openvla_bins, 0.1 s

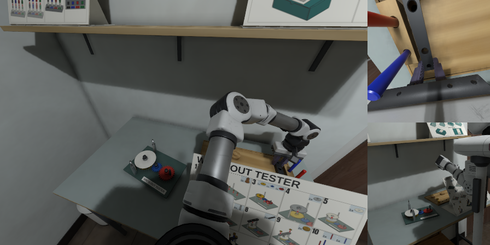R 467 202 625, 0 78 63, -95 -19 23, 23. Base. Camera 1473, 0 -78 -63

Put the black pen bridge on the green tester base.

129 128 129 128 128 128 1 128 128 128
